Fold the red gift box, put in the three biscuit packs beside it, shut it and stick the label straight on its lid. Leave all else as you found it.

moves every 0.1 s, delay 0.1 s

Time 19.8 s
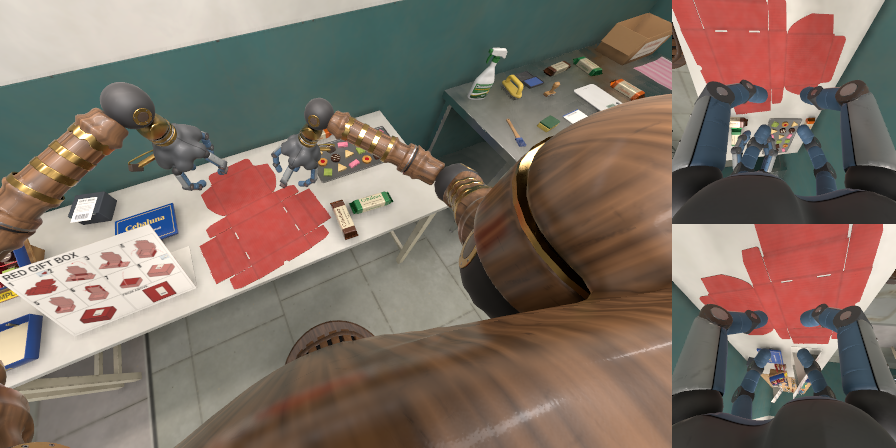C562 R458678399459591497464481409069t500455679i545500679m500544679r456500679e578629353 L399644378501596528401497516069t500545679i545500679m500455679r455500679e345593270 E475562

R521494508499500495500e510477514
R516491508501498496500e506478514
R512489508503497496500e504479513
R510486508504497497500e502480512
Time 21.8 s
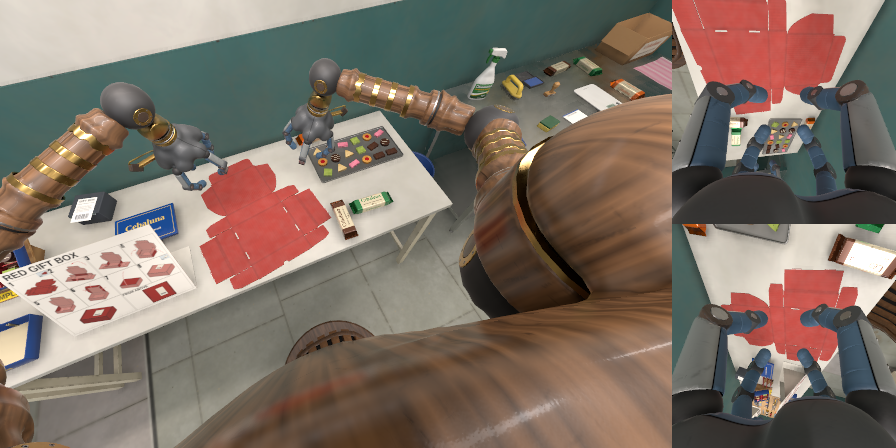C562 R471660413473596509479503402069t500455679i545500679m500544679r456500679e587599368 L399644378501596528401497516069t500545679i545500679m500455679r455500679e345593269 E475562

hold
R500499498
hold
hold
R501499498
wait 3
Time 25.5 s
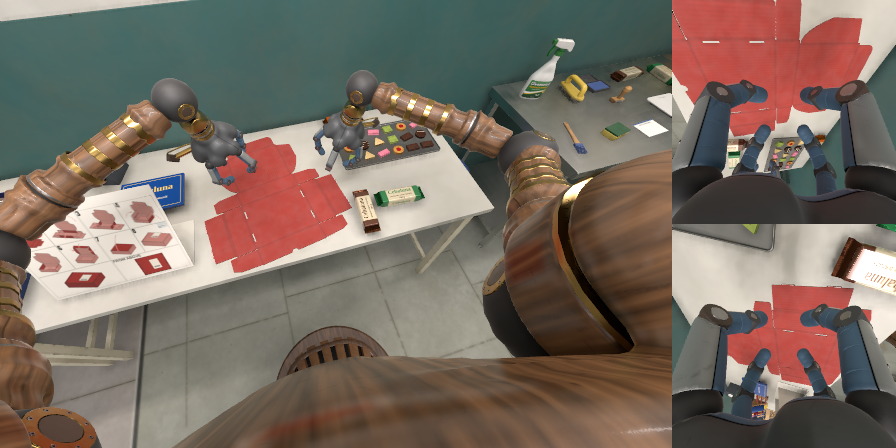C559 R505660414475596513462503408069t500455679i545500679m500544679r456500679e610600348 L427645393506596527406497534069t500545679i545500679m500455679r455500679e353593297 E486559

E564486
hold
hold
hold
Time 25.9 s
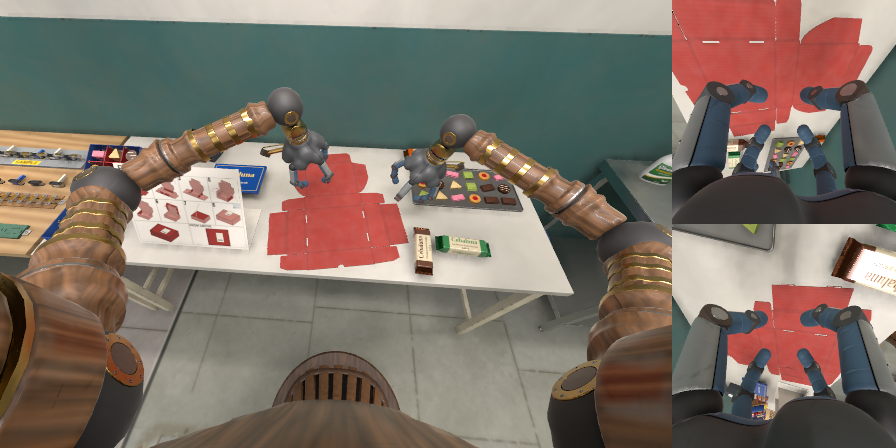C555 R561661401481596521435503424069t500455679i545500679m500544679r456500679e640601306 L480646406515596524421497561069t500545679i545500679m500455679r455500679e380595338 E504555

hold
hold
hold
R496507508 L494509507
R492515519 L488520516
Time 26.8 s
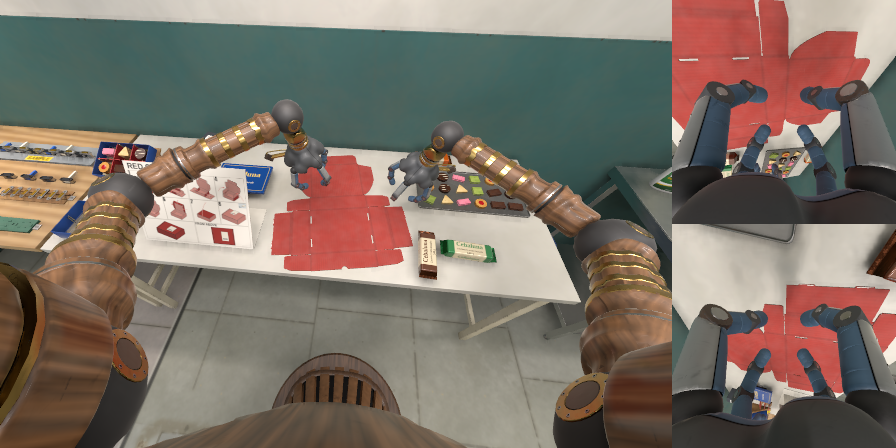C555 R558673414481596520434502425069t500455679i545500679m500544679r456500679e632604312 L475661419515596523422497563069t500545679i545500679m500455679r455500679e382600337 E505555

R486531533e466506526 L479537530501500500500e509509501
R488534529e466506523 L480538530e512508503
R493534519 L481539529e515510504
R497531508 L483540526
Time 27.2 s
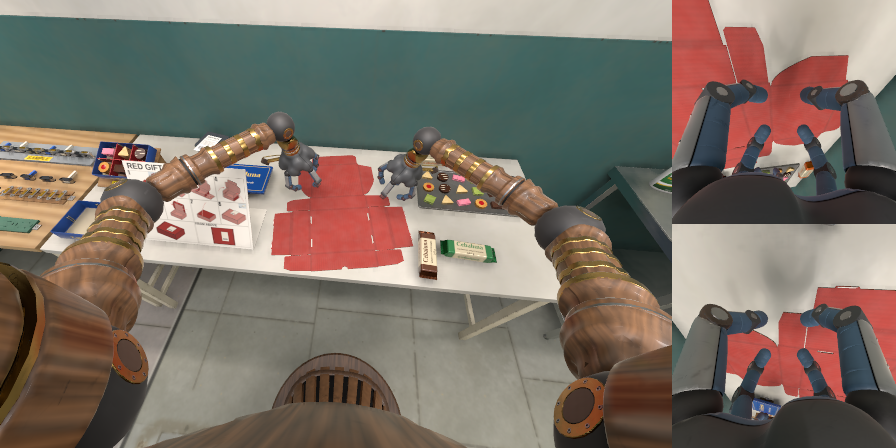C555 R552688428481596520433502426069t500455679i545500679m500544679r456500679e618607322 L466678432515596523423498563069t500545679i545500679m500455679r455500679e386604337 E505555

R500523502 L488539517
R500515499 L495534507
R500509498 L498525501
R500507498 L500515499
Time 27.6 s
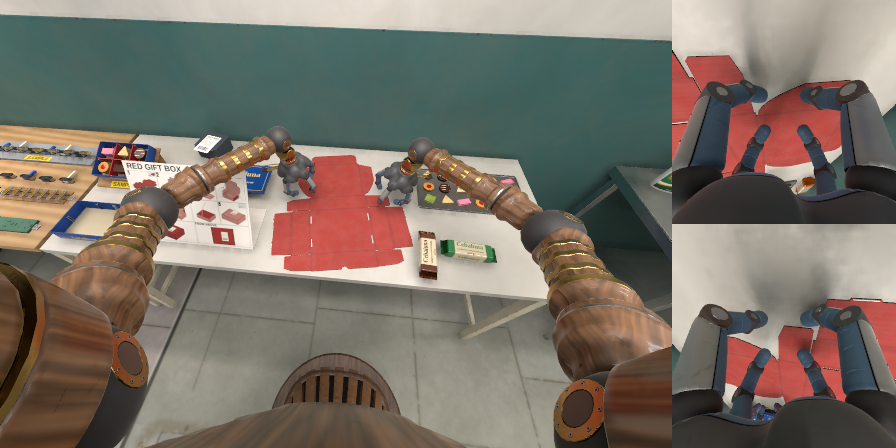C555 R552697429482596521433503426069t500455679i544500678m500544679r456500679e613611323 L461694439515596523422497563069t500545679i545500679m500455679r455500679e391610337 E505555

R500507499 L501510498
R499508500 L501508499
R498507500i505500503 L500508500
Ri507500504 L501509501i503500502
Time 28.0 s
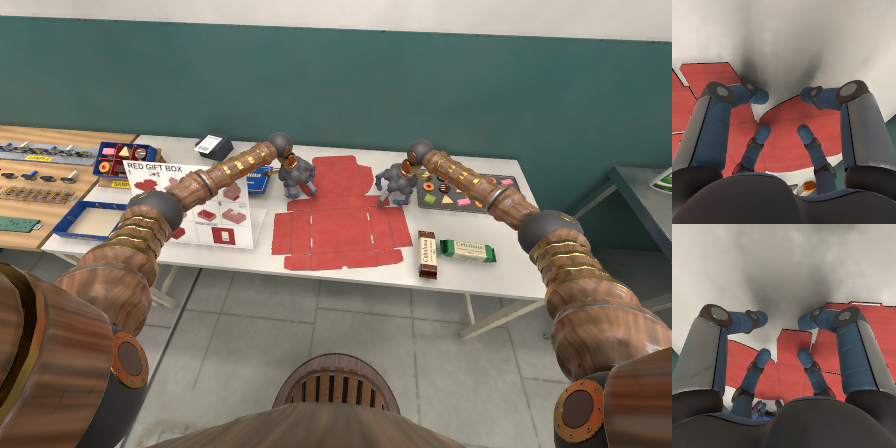C555 R552699430482596521433504426069t500455679i539500676m500544679r456500679e612612324 L461698440515596523422497563069t500545679i541500677m500455679r455500679e393612338 E505555

R499506500i509500505
Ri511500505 Li508501505
Ri513500506 Li511501506
Ri515500506 Li513501506
R500505499i517500507 L501505499i514501507
R500504497i518500507 L501504497i516501507
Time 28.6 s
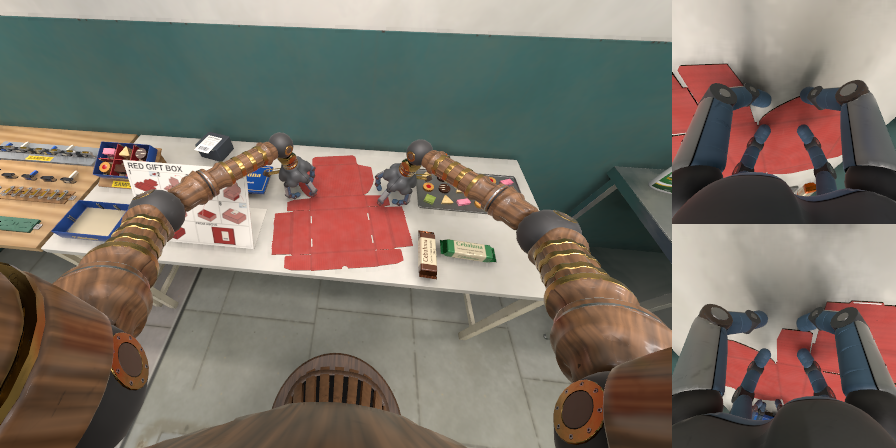C555 R552699430482596521433504426069t500455679i538500676m500544679r456500679e612612325 L461699440515596523422497563069t500545679i538500676m500455679r455500679e394612339 E505555

R500502494i520500507 L501503494i517501507
R501503489i521500507 L501503491501501500500i519500507
R502503483i523501506 L501503487i522499506e494503495
R502503477500502501500i524502506 L503503483501502499500i524498506e493504494
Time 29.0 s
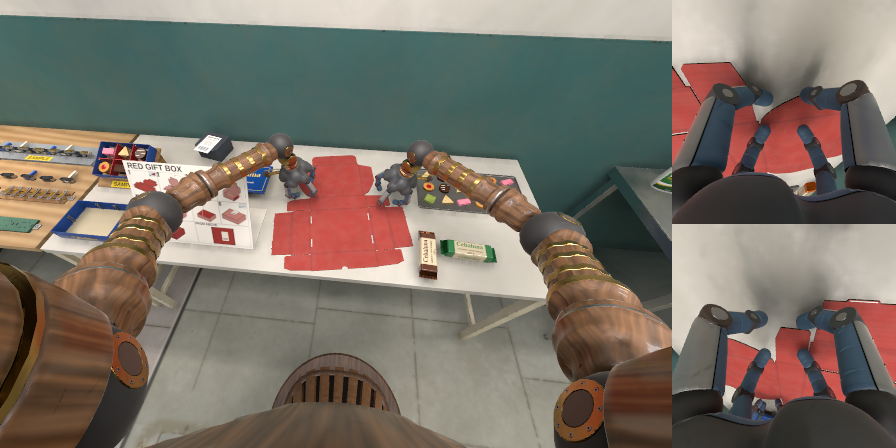C555 R552698428482596521433504426069t500455679i538498677m500544679r456500679e614612322 L462698438515596523423496563070t500545679i536502677m500455679r455500679e393613337 E505555

R502504472500503501500i525504506 L504504480500503499500i525496506e493506492
R502505469500503501500i525505506 L504505479500503499500i525495506e493507492
R503506467500503500500 L505505478500503499500i525494506
R502506468499503501500i525506505e514508481 L505505478500503499500i525493506
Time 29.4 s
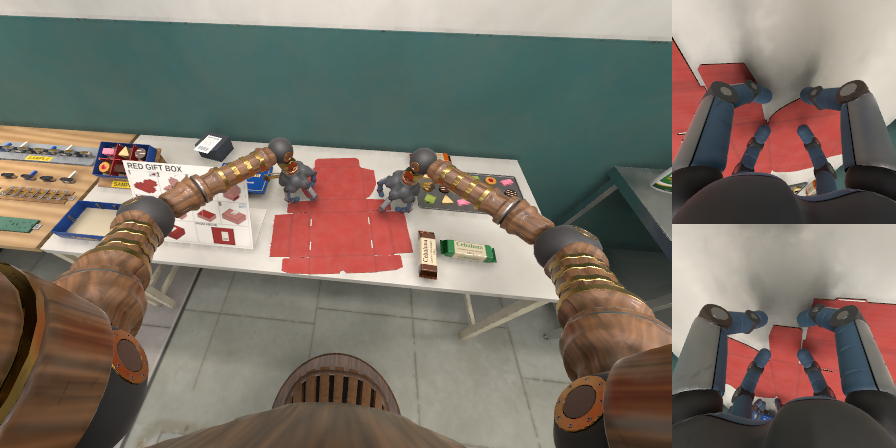C555 R553698418483596522430504428069t500455679i541497678m500544679r456500679e621615315 L463698432515596523425496566070t500545679i540504678m500455679r455500679e388614334 E505555

R502506471499503501500i525507505 L504506480499503500500i525492506
R502506479499503501500i526507505 L503507485499502499500i525492505
R500505486i525507505 L503505489i526492505
R500499494i525507505 L503499496i526491505
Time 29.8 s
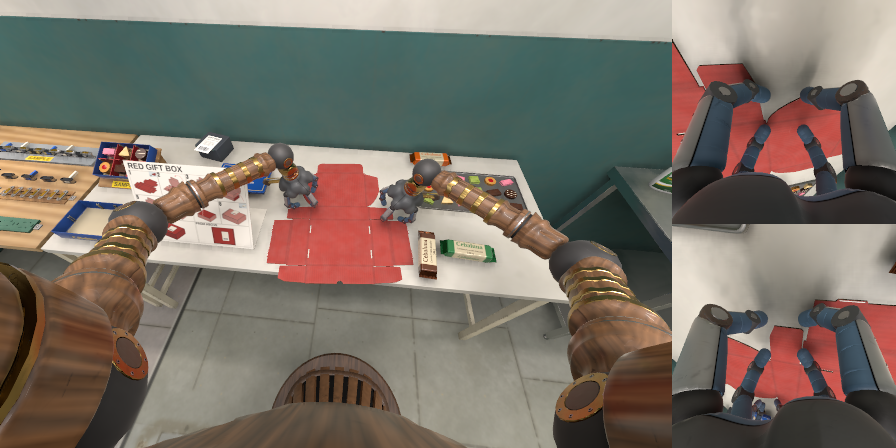C555 R554698408484596523427505431069t500455679i543498678m500544679r456500679e627618308 L464698425516596523428496569070t500545679i542503678m500455679r455500679e385615331 E505555

R499490498500501501500i525507505 L502491499i525491505
R495478489501503501500 L505480490499500500500
R489468474503506502500i510501501 L509473476497500502500i511497501
R481471459505510503500i490497498 L514478461495501504500i490503498
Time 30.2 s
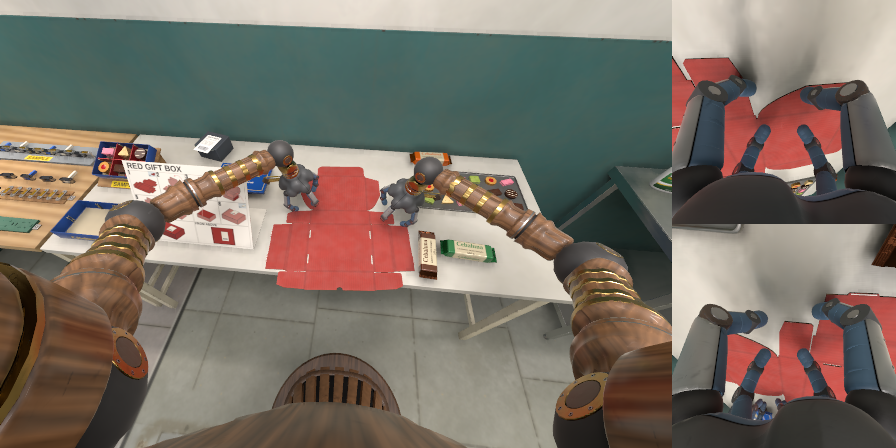C555 R553693404484596523426504433070t500455679i565505683m500544679r456500679e629617305 L466693422516596521428497570070t500545679i564494683m500455679r455500679e383613330 E505555

R474482449505513503500i480495496 L519491451493501506500i481506496e505495506
R471490446505514503500i480496496 L522501448492501506500i481506496e510498508
R471494447505515503500 L523505449491501506500i488503497
R470496448505515503500 L522509450491500507500i494501499
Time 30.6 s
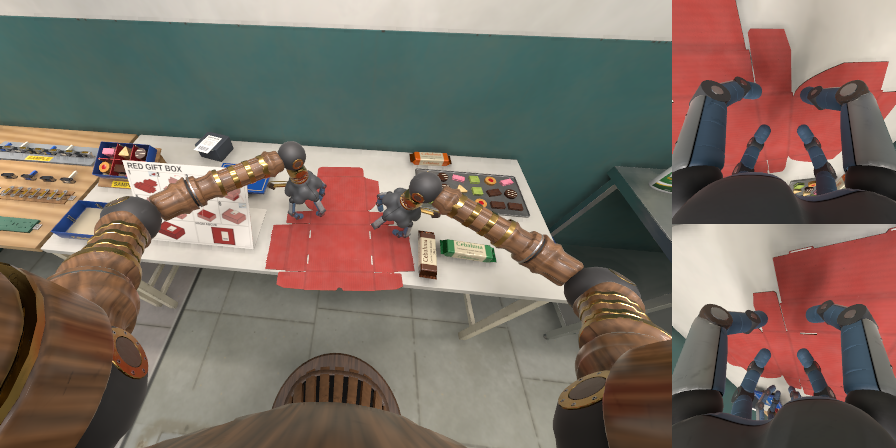C555 R543683385485593534415505448070t500455679i551501680m500544679r456500679e633625294 L473688403509599513429497571070t500545679i551499680m500455679r455500679e383611332 E505555

R469496447505515503500 L521512452491501507500
R469497446505515503500 L515515465493501504500
R469497446505515502500 L508518480496500502500
R469499446505515502500 L502513492498500501500
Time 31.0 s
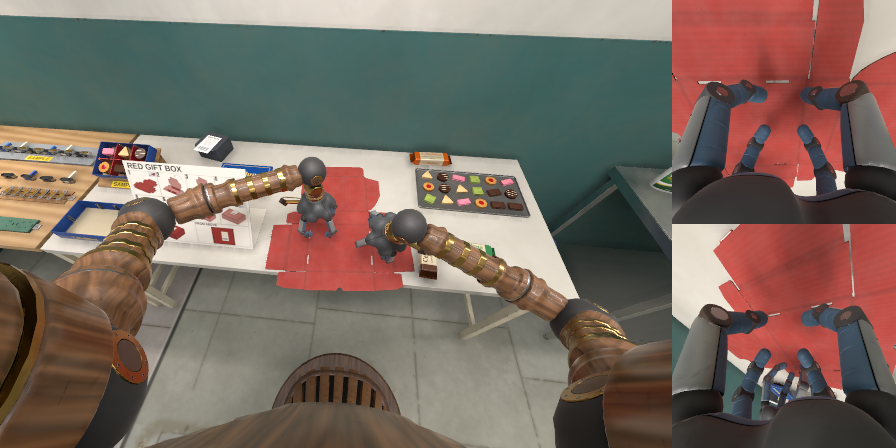C555 R530681362490589544405504469070t500455679i546500679m500544679r456500679e627638282 L481693384501600502430499571070t500545679i545500679m500455679r455500679e389615334 E505555

R469501447505515502500 L500504498
R469506447505515502500
R472512451505514502500 L500499499
R482519468503509501500
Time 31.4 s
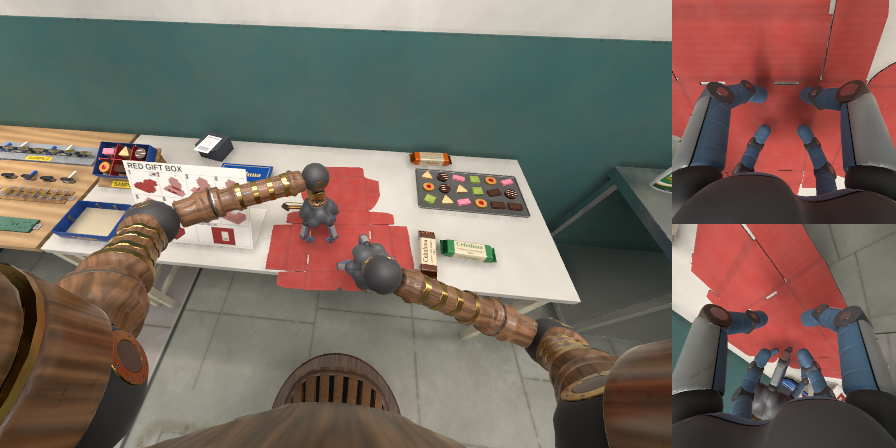C555 R518681340497585553400502492070t500455679i545500679m500544679r456500679e616650276 L482697382500600500430500571070t500545679i545500679m500455679r455500679e391617333 E505555

R492524486500504500500
R498517495
R501506498
hold
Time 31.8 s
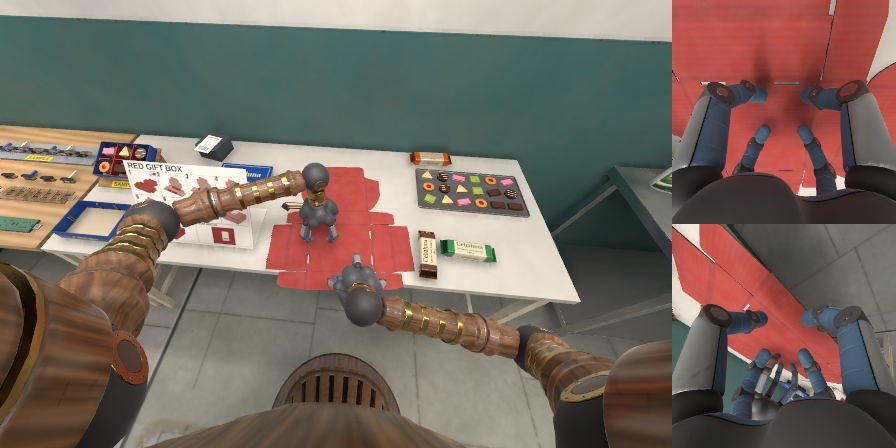C555 R513689331501583556400501501070t500455679i545500679m500544679r456500679e612654274 L482697383500600500430500571070t500545679i545500679m500455679r455500679e391617334 E505555

hold
hold
hold
R500500500
hold
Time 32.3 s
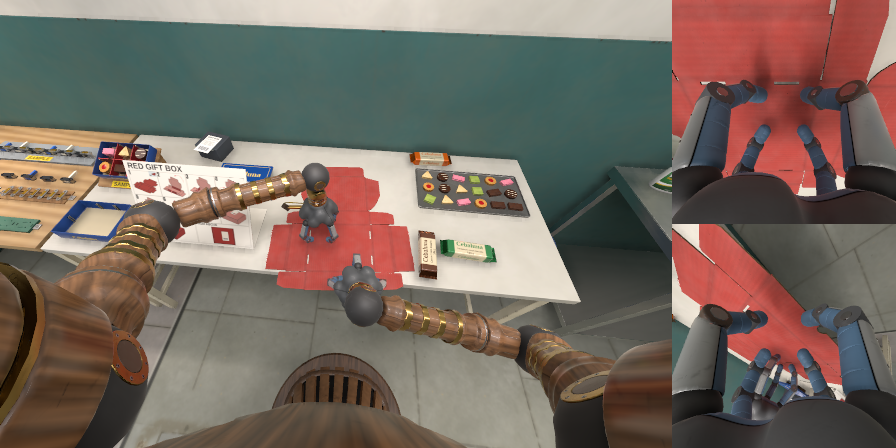C555 R513689331501583555400501501070t500455679i545500679m500544679r456500679e612653274 L482697382500600500430500571070t500545679i545500679m500455679r455500679e391617334 E505555

hold
R501500499
hold
hold
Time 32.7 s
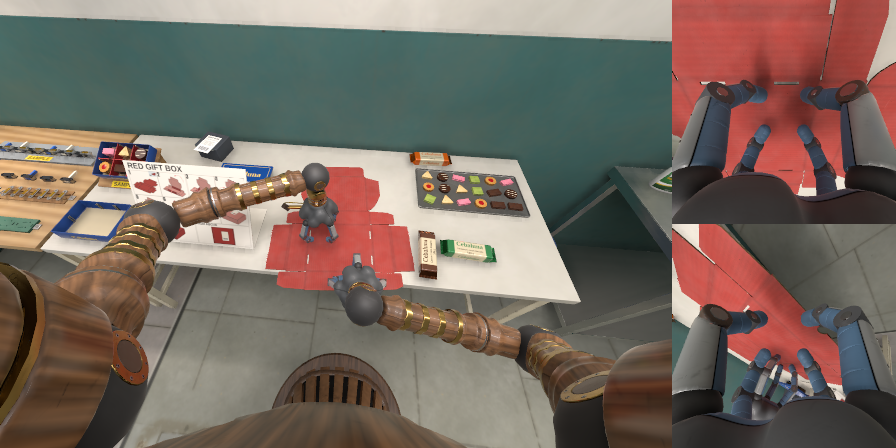C555 R513690332501583555400501501070t500455679i545500679m500544679r456500679e612653274 L482697382500600500430500571070t500545679i545500679m500455679r455500679e391617334 E505555

R500507495e503500495 L500503495
R500515493501500500500e505499494 L501507492
R500521495505500500500e507497498 L501510494
R499522500507500500500e507497501 L500511498
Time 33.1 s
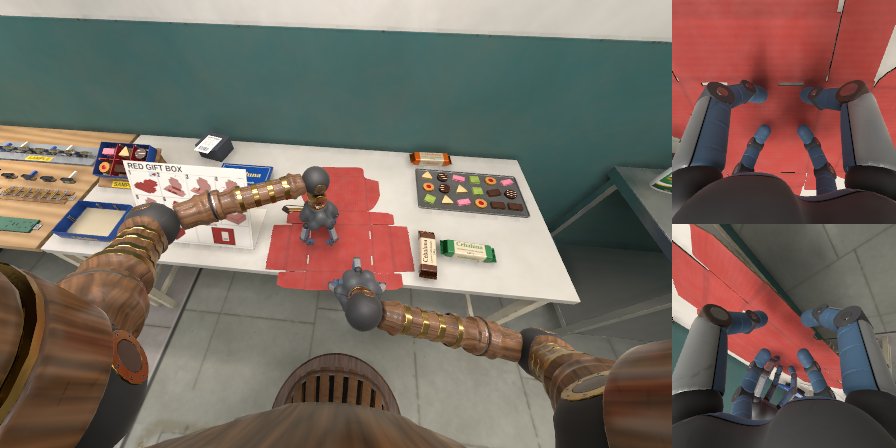C555 R513694330501582557400501501070t500455679i545500679m500544679r456500679e613653272 L482699381500600500430500571070t500545679i545500679m500455679r455500679e391618333 E505555

R499515508507500500500e503498502 L500512499
R500507514505500500500 L499517499
R500503518 L499518499
R500500519 Lt500497499i495501499m500505499r505500499
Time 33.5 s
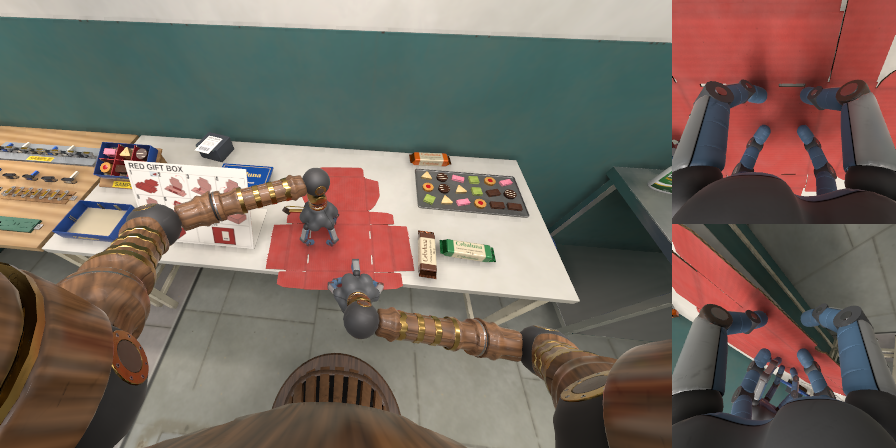C555 R513700336501577564400501501069t500455679i545500679m500544678r456500679e614652275 L482700382500600500430500571070t500544678i545499678m500455678r455500678e391618334 E505555

R500494512 Lt500493498i489501497m500511497r510500497
R500489504m501501501 Lt500489496i483501495m500517495r517500495
R500485501499500500500 Lt500487496i481501494m500519494r519501494
R500482503496500500500 Li488501496m500513497r512501496
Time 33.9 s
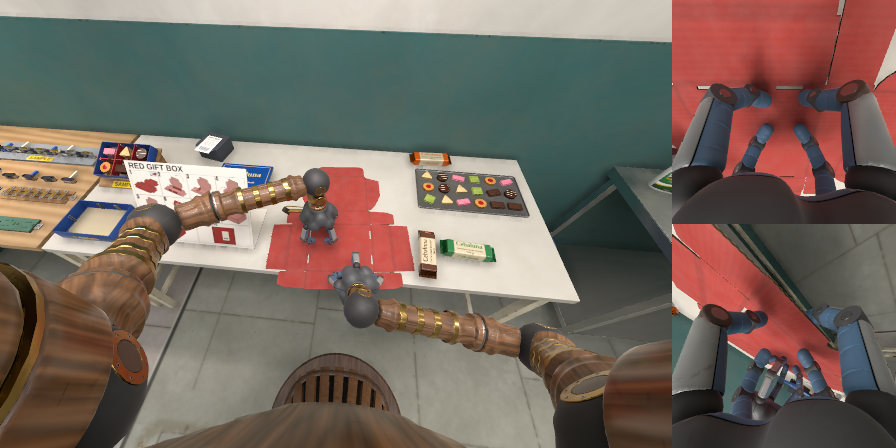C555 R513697339501577564400501501070t500455679i546500679m500545679r456500679e614652275 L481701383499600501430498571054t500539675i533500674m500466674r467499674e391618334 E505555

R500481506494500501500i497500499 Lt500495501i497500500m500503501r503501500
R501481509492500501500i493501498e490506500 Lt500501503i506500503m500494503r494500503
R503483514490500500500i490501497e485508501 Lt500503503i510500504m500490505r490500504
R504484518489500500500i488502497e482508504 Lt500504503i512499505m500487506r488500505
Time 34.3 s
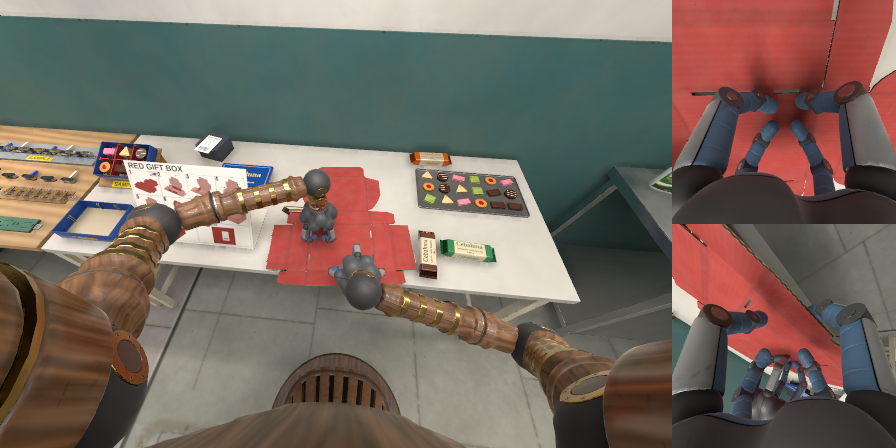C555 R513690342501583555400500501070t500455679i553498681m500545679r456500679e611653276 L481700383498600503430496571041t500535674i526501672m500475671r474501672e391618334 E505555

R506486521490500500500i486503496 Lt500505504i514499506m501486507r488499505
R509488523491500500500i484503496 Lt500506504i513499506m501485506r488499505
R512491524i482503495 Li513500505m501486506r488499505
R514494525498501501500i481502494 Lt500506503m501486505
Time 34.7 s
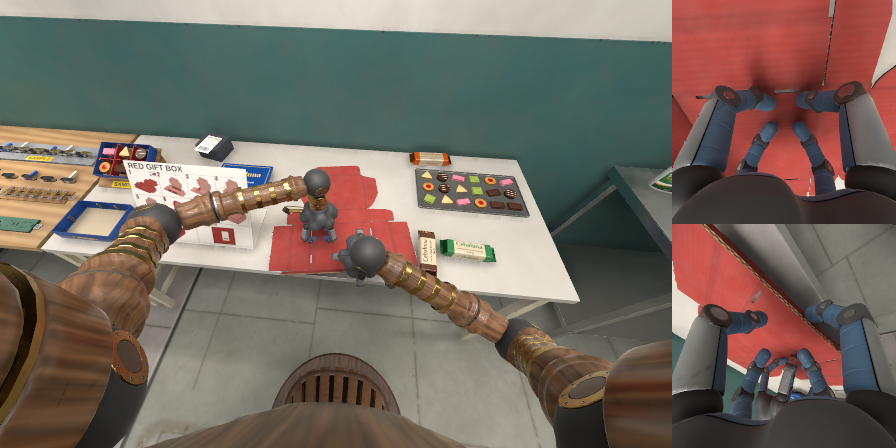C555 R517685351501591542400501500070t500455679i552499681m500545679r456500679e605655279 L482700382498600502430497571048t500537675i531500674m499469674r468502674e391618333 E505555

R515499525i482502494 Lt500506503i511500504r490498504
R514504525i483500494 Lt500506503
R511509523 Lm502490504
R508514521i488496497 Lt500507503
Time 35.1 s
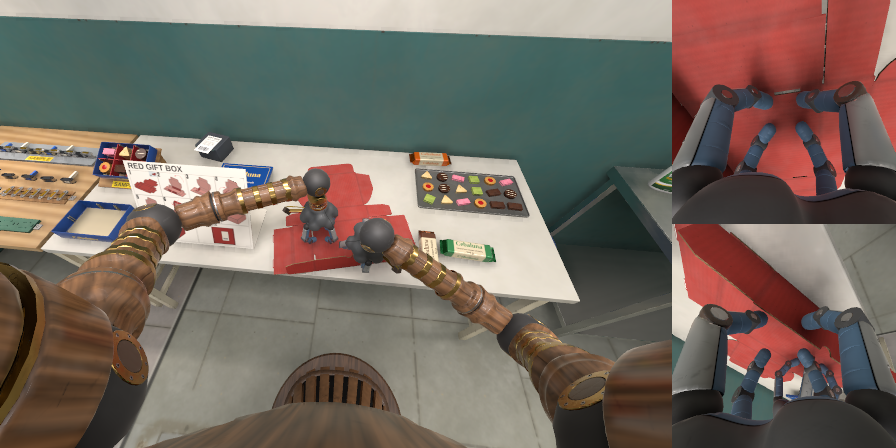C555 R522686361500591541400500501070t500455679i542504677m500545679r456500679e606654281 L482700383500600502430498571052t500537675i534499675m498466674r464504675e391618333 E505555

R505517517i491496498
R504520514i491495499 Lr493497503
R504522510502502499500i491494500 Li509500504m502491504
R504522507t500497500i491493502
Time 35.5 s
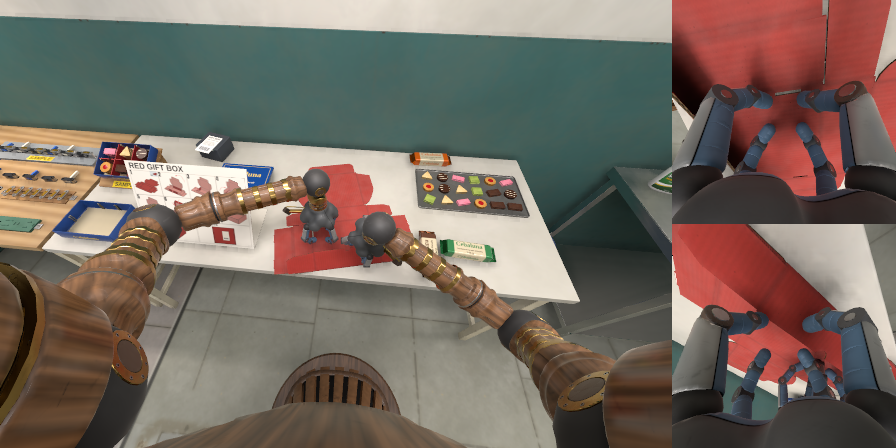C555 R523691368498592540400499497068t500457678i543507674m500545679r456500679e607653283 L483700383500600502430499571054t500538676i535499675m498465675r462503676e391619334 E505555

R504521506t500496501i492489505 Lr494497503
R504519505i493488506 Li509500504
R504512503t500495502i494487507
R505504499t500495501i494489507
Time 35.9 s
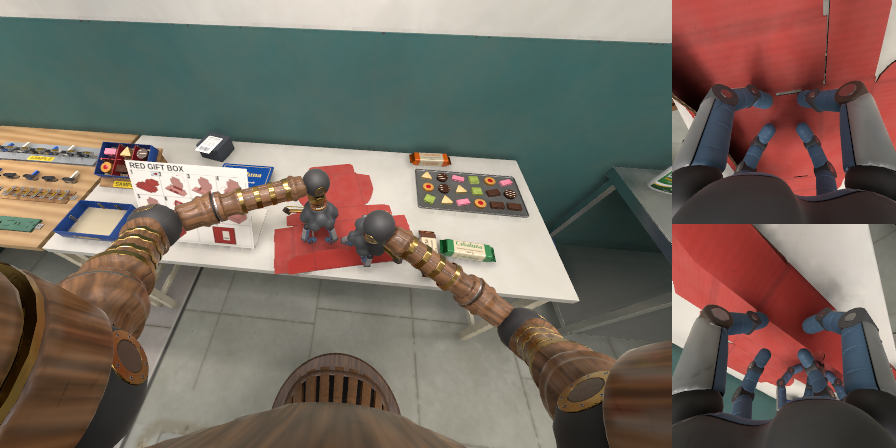C555 R523691369498592538400500496069t500457679i542507673m500545679r456500679e608652285 L483700383500600502430499571054t500539676i535500675m498464675r461502676e391619335 E505555

R505496493i496488507
R505490487i497487506
R502489480i499486503
R498490475t500495501e499506488
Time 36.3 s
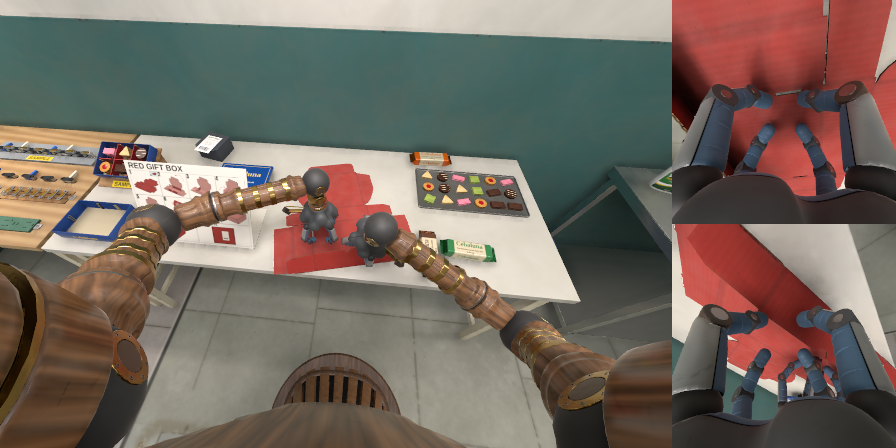C555 R524686363499591540400500499070t500456678i540495681m500545679r456500679e608652282 L482700382500600501430499571054t500538676i535500675m498464675r461501676e391618333 E505555

R496494472t500498501i502497499e499505487
R496499472t500502500i502499498e502503487
R496505474i504507498e503502488 L501513496
R496508477t500503499i504509498e503502490 L501511496
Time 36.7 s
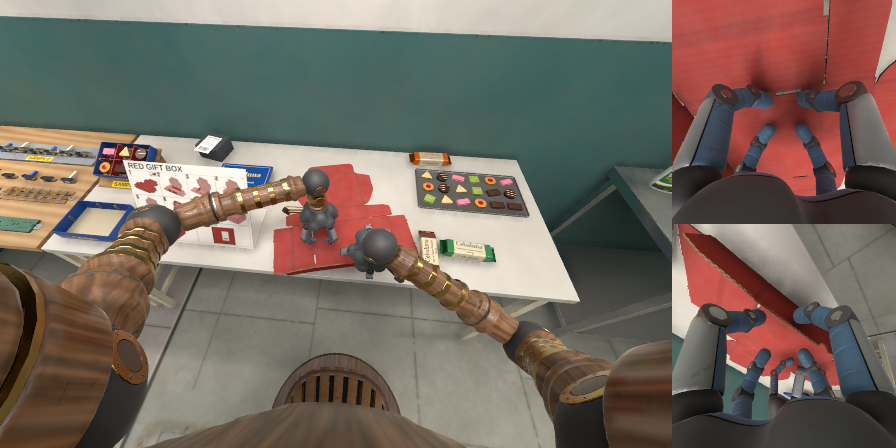C555 R522685352500591542400500501072t500453679i541491680m500545679r456500679e609654277 L482700382500600501430499571055t500539676i535500675m498464675r461501676e391619333 E505555

R498506486
L500511496
hold
hold
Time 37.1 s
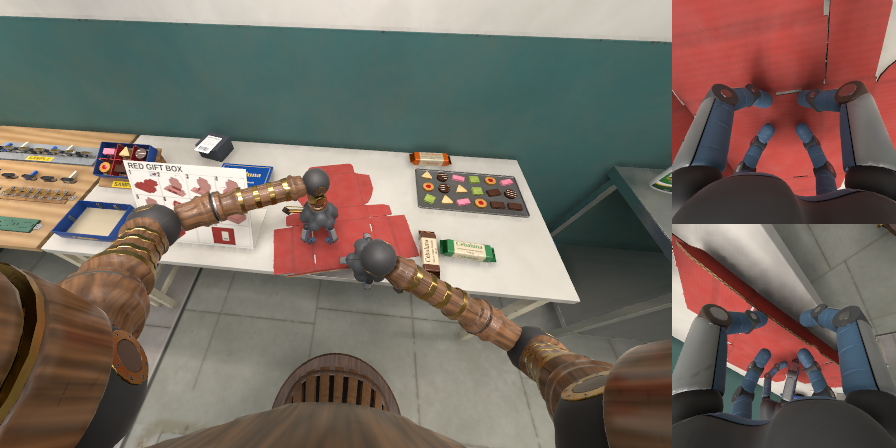C555 R521687347501591542400500501070t500455679i544499679m500545679r456500679e610655274 L482700382500600501430499571056t500539676i536500676m498464675r461502676e391618333 E505555

hold
hold
hold
R500501500
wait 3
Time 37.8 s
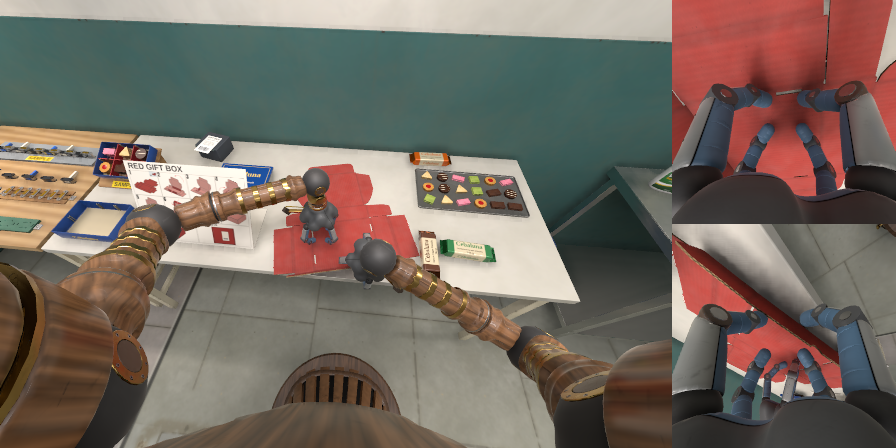C555 R521687347501591542400500501070t500455679i544499679m500545679r456500679e610655274 L482700382500600501430499571056t500539676i536500676m498463676r461502676e391618333 E505555

R497498510500491500500 L500513496
R495496521500483501500 L500515496
R499494524500488501500
R503492523
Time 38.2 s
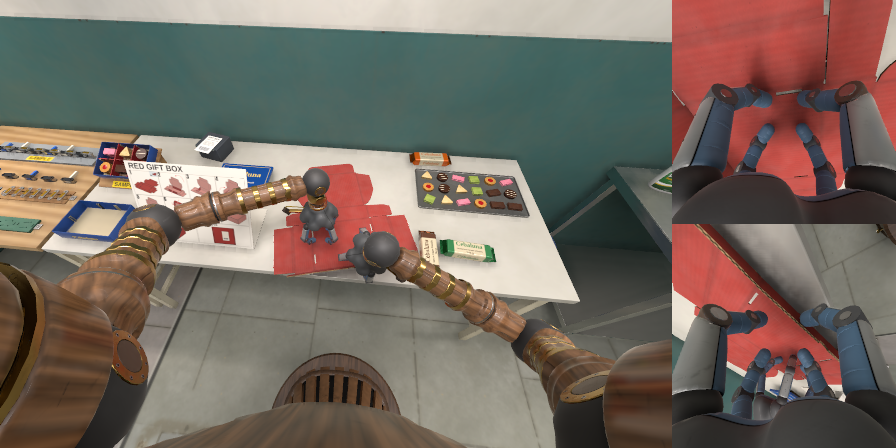C555 R520686353495591541401500486070t500455679i545500679m500545679r456500679e612652278 L482700382500600501430499571056t500539676i536500676m498463676r461502676e391619333 E505555

R507494525
R511497526
R514502527
R514507527i497499499
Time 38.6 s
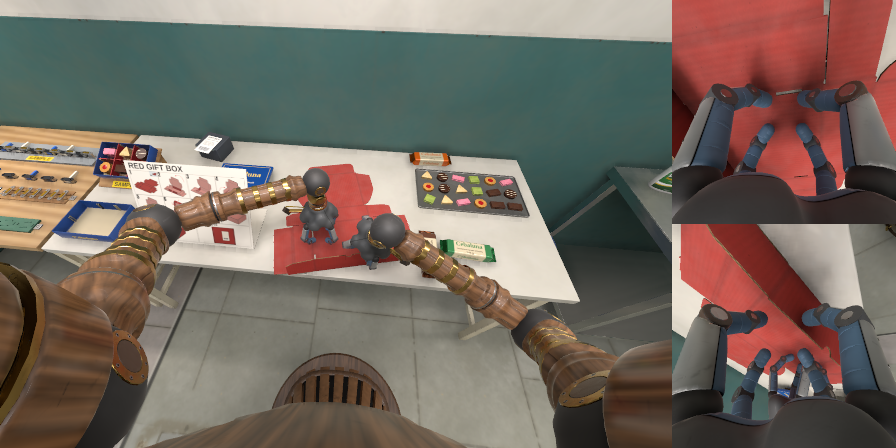C555 R524684364494591541401500485070t500455679i547501679m500545679r456500679e613649283 L482700382500600501430499571056t500539676i536500676m498463676r461502676e391619333 E505555

R511512524i496498499
R507515520i495498499
R504517515i495497499
R502520514
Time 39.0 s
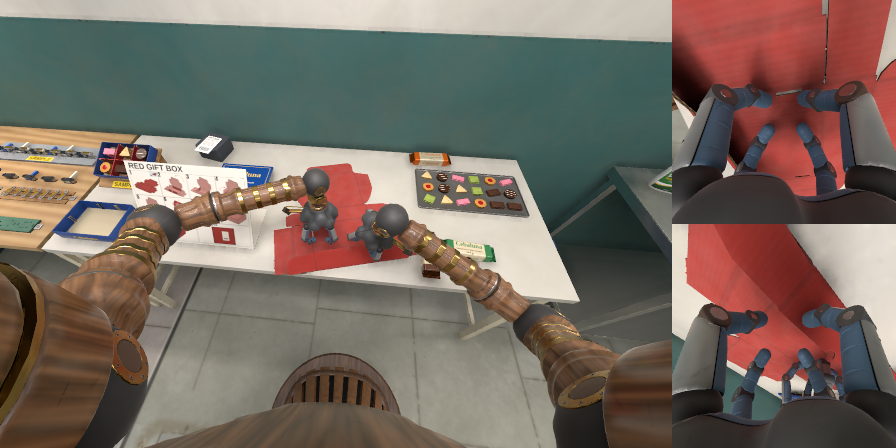C555 R528688373494591540401499485070t500455679i545502677m500545679r456500679e614648285 L482700383500600501430499571056t500539676i536500676m497463676r460503676e391619334 E505555

R500522513i498496503
R499521510i502497505
R499518508i508498508 Lt500503502i507500503m503494503r498496502
R499514507i513499511 Lt500502502i506500503m503495503r499496502
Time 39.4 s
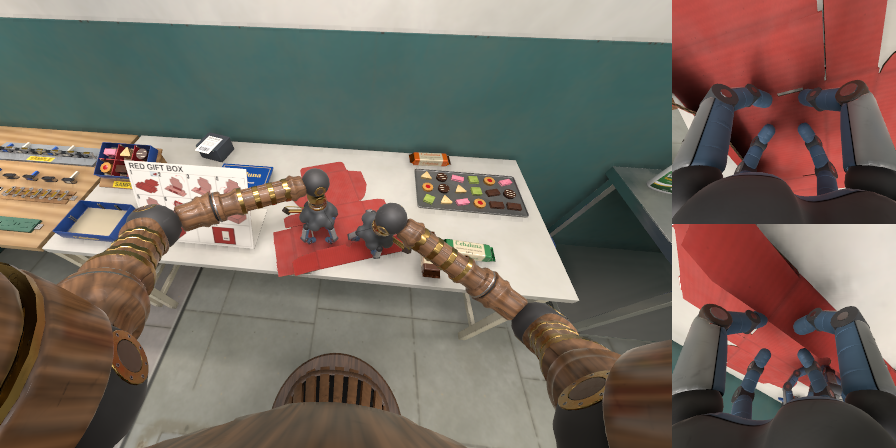C555 R528693376493592539401499485070t500455679i533499670m500545679r456500679e614648287 L482700384500600502429499571058t500541677i536500676m497463676r459504677e391619334 E505555

R499507505i517499513 Lt500501501i505500502r500496501
R500499502i520499514 Lm503495502
R501493495i522500513e502504491 Li506500502r499497501
R501488487i523500510e504504488 Lt500502502m503494503
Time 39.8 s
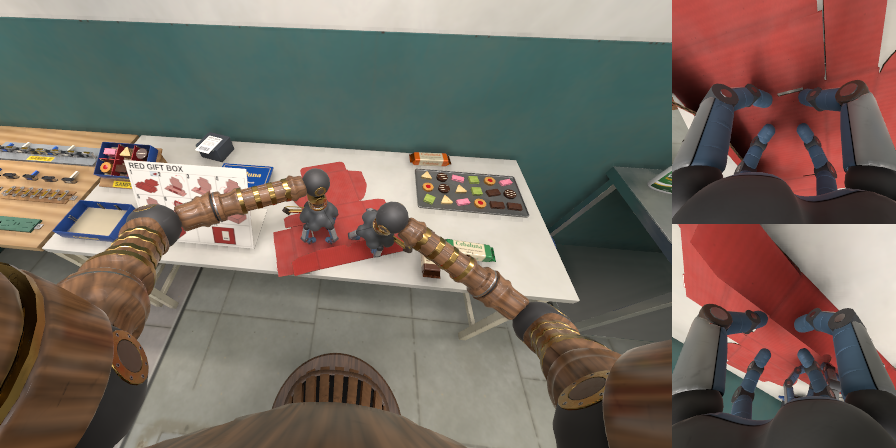C555 R528690375493592540401499485070t500455679i537499678m500545679r456500679e614647286 L482700383500600502429499571058t500541677i536500676m497463676r459502676e391619334 E505555

R500486479i519500505 Lt500501501i505500502m503496502r500499501
R500487474502500500500i509501501 Lt500500502i502501502m503499502r502499501
R499493471i502501498 Lt500500501
R499499471i490501495
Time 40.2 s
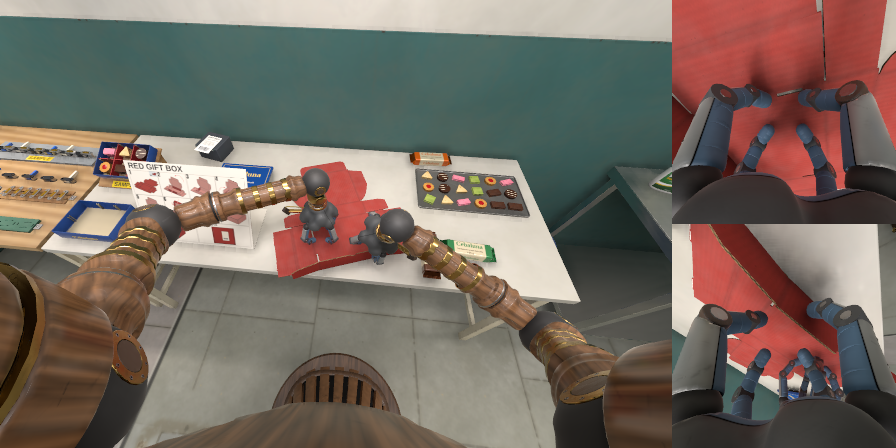C555 R529684365493591542401500485070t500455679i559499685m500545679r456500679e616648281 L482700382500600502429499571058t500540677i536500676m497462676r460501676e391619333 E505555

R499504474i487501494 L500514496t500501501i504500502m503498502r500499501
R499507479 L500512496t500502501i505500502m503496502r499499501
R499505487 Li506500502m503495502
Lr498499501
